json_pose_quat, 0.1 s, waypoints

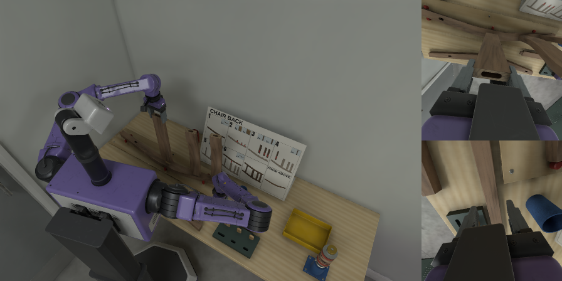R 327 -349 86, 0 0 -100, 96 -28 0, 58. L 526 28 422, 0 0 -100, -27 -96 0, 66. Base. Camera -341 -524 1381, 62 20 -76, 28 -96 -3
{"right": {"position": [0.327, -0.349, 0.086], "rotation": [0.001, 0.800, 0.600, 0.001], "gripper": 0.058}, "left": {"position": [0.526, 0.028, 0.422], "rotation": [0.001, -0.991, 0.135, 0.001], "gripper": 0.066}, "base": [0.000, 0.000, 0.000]}

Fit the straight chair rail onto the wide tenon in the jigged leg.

{"right": {"position": [0.327, -0.349, 0.087], "rotation": [0.000, 0.799, 0.602, -0.001]}, "left": {"position": [0.526, 0.028, 0.417], "rotation": [-0.001, -0.990, 0.138, 0.001], "gripper": 0.056}, "base": [0.000, 0.000, 0.001]}
